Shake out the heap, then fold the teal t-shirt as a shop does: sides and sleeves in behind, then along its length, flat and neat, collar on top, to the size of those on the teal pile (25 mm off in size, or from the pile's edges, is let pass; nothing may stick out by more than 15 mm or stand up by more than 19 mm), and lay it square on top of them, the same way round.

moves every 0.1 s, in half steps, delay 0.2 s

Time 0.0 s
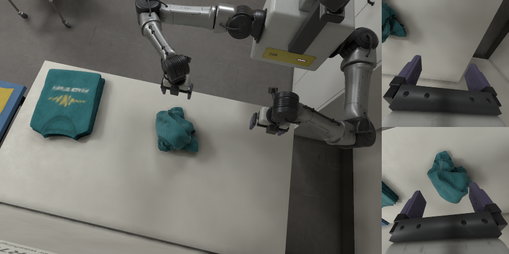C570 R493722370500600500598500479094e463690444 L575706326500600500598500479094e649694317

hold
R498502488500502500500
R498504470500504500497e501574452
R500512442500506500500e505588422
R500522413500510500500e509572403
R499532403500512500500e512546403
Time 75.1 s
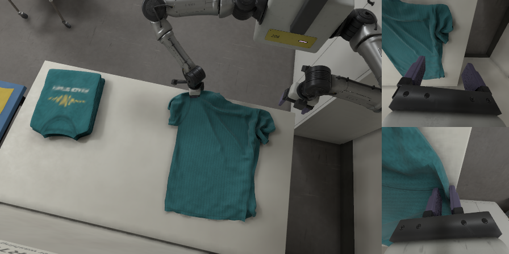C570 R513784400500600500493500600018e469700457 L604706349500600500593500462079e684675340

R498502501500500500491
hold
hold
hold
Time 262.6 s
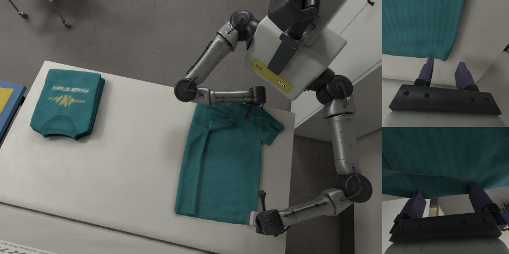C570 R586783387505597524402500521094e502736379 L577768244500600501598500479048e654720273

hold
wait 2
R498488501502500499497
R499470496502500499495
R500452487500502500500
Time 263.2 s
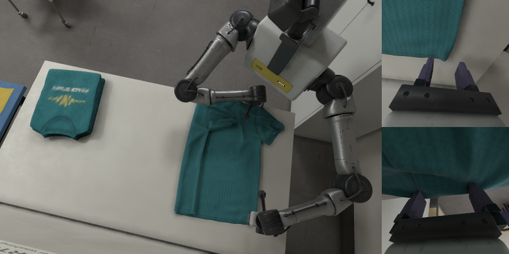C570 R586783389505597524402500521094e502736379 L577768244500600501598500479048e654720273

R502444477498504501492
R507452468493510504500
R516466460491514505494
R528476455488518505500
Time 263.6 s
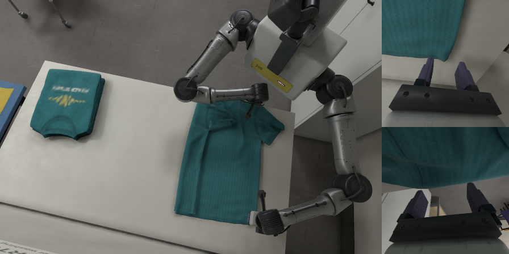C570 R586776387506597524402500522085e502730377 L577768245500600501598500479048e654720273

R538480449487518506495
R550482444487518506500
R560484438488518505494
R571486432487518503500
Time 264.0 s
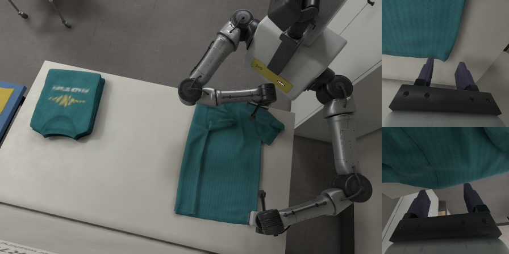C570 R591768377504599515406499534072e508724371 L577768245500600501598500479048e654720273

R577490429487518503496
R578494431488516505500
R572496439490514503500
R553498455491510502500
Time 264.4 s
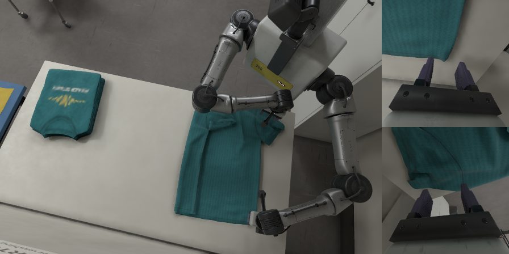C570 R606765363502600506412499547062e523721361 L577768245500600501598500479048e654720273

R533500471494506502500
R515500487
R505500496499500498503
hold
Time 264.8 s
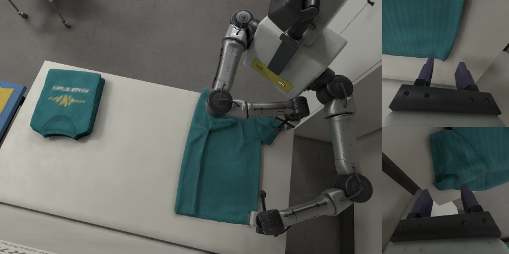C570 R618765353500600500415499553062e536719356 L577768245500600501598500479048e654720273

hold
hold
R500500500500500500503
R499500498500500500495
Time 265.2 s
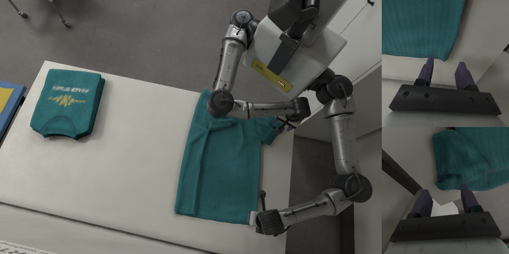C570 R618765352500600500415500553062e536719356 L577768245500600501598500479048e654720273

hold
R500500500
R500500500500500500505
hold
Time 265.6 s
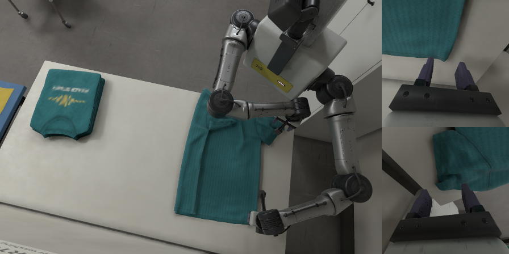C570 R618765352500600500415500553065e536719356 L577768245500600501598500479048e654720273

R504502502500498500496 L502504499499502498503
R513506502500494500500 L502510499
R517508504500490500485e519514497 L503516500500504500493
R517510504500488500500e518528500 L503516500500504500500
